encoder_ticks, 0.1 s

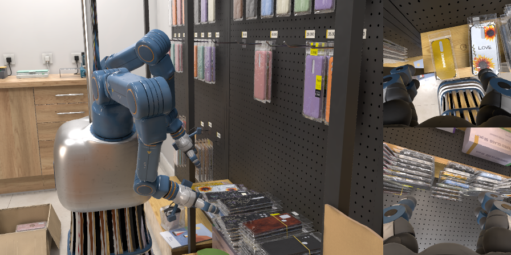R joints 79 63 3 131 -63 -63 -138, 287 -339 117, 86 8 -50, -17 98 -12, 102, tips 0 -63 116, 16 61 118, -16 62 118. L joints -67 82 -39 137 -3 -36 140, 364 41 156, 52 2 -85, -9 -99 -8, 103, tips 0 64 116, 15 -62 117, -15 -62 118. Torso joints 103. Camera -77 -1513 653, 26 94 -22, 96 -27 -1
2944,2766,2087,3543,1333,1332,483,102,0,-63,116,16,61,118,-16,62,118,1290,2979,1600,3610,2019,1639,3640,103,0,64,116,15,-62,117,-15,-62,118,103

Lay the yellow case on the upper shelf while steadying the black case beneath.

2961,2753,2071,3558,1305,1323,485,102,0,-63,116,16,61,118,-16,62,118,1291,2979,1600,3609,2018,1640,3639,103,0,63,116,15,-61,117,-15,-62,117,103
